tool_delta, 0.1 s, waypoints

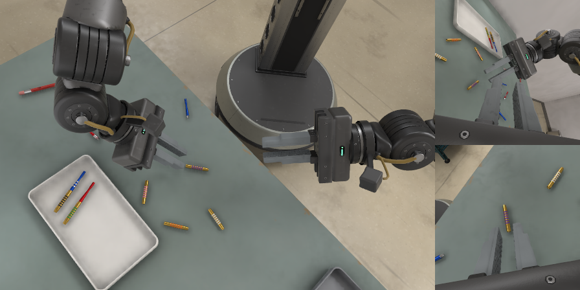R -5 596 246, 68 72 -10, -15 0 -99, 16. L 143 495 225, -97 25 -2, -20 -73 66, 16. Camera 636, 10 90 42, 99 -11 0

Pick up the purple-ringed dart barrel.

R500500519499499501500 L501500501500500502500
